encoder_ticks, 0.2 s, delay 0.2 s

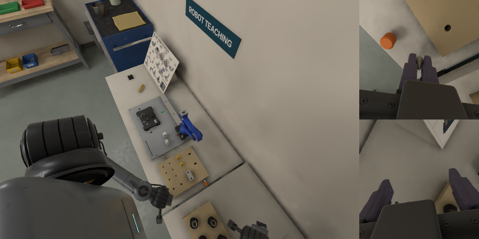R joints 13 40 -56 120 17 -103 90, 395 -228 974, 33 -38 -86, -77 -64 0, 94. L joints -22 28 -54 110 10 -74 94, 121 97 793, 0 0 -100, 71 -70 0, 12. Torso joints 577. Base. Head 61 61. Camera 191 57 1692, 23 42 -88, 88 -48 0
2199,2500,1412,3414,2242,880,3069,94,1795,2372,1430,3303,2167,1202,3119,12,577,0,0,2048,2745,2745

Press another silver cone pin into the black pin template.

2199,2500,1412,3413,2242,881,3068,94,1618,2421,1677,3443,1969,1208,2991,0,577,0,0,2048,2744,2745
